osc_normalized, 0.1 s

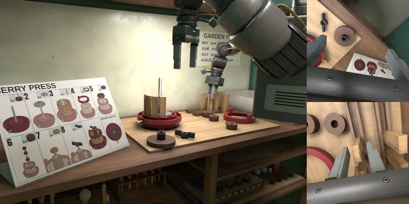R 486 -492 918, 12 21 -97, 87 -49 0, 32. L 363 134 1132, 0 0 -100, 0 100 0, 110. Base. Camera 14 876 1169, 53 -83 -20, -84 -54 2

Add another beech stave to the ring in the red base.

[0.000, 0.000, 0.000, 0.000, 0.000, 0.000, 0.42, 0.000, 0.000, 0.000, 0.000, 0.000, 0.000, -1.00, 0.000, 0.000, 0.000]
